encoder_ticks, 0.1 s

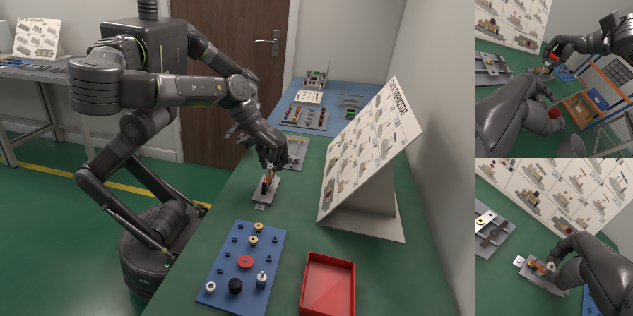R joints 101 62 -106 114 54 -60 65, 510 -271 71, 0 -1 -100, 100 -2 0, 12, tips 15 33 124, 24 60 125, 7 61 125, -10 42 60, -22 40 54. L joints 53 27 -80 104 75 -10 60, 368 -153 70, -42 -88 -21, -90 43 0, 19, tips 15 -23 125, 15 -71 125, 6 -44 74, -10 -40 66, -21 -39 60. Torso joints 252. Base. Camera 628 -962 491, -25 83 -50, 95 30 1
3192,2748,844,3343,2665,1363,2790,12,15,33,124,24,60,125,7,61,125,-10,42,60,-22,40,54,2650,2355,1137,3236,2899,1940,2730,19,15,-23,125,15,-71,125,6,-44,74,-10,-40,66,-21,-39,60,252,0,0,2048

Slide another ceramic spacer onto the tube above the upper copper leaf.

3178,2747,842,3339,2649,1373,2797,0,16,39,123,23,58,124,6,58,124,-10,42,59,-21,40,55,2651,2356,1136,3236,2900,1940,2729,20,15,-23,125,14,-71,125,6,-44,75,-10,-41,66,-21,-39,60,253,0,0,2048
